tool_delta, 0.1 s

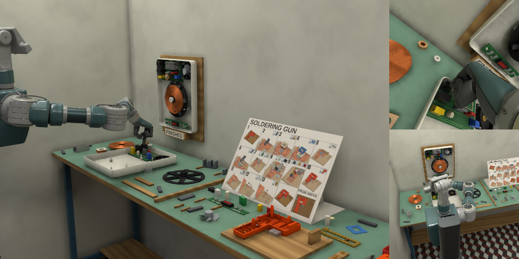R -261 540 2118, 1 100 2, 78 -2 63, 0, tips 21 44 81, 17 48 125, 6 43 75, -10 40 66, -22 39 60. Base. Camera 605, 0 22 98, 100 1 0

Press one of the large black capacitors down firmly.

R500479494501500500500t500500500i499506502m500500500r500500500l501500500 B500500500
